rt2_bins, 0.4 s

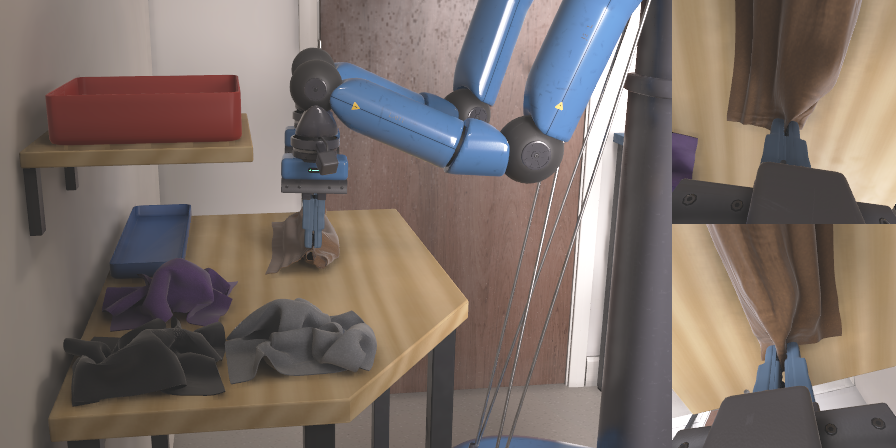R 488 -102 50, 3 0 -100, 99 -10 3, 8. L 513 157 50, 3 -1 -100, -99 10 -3, 3. Base. Camera 638 1354 402, -13 -96 -27, -99 13 0

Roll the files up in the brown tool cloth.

0 128 128 128 128 128 128 232 128 128 128 128 128 128 247 128 128 128
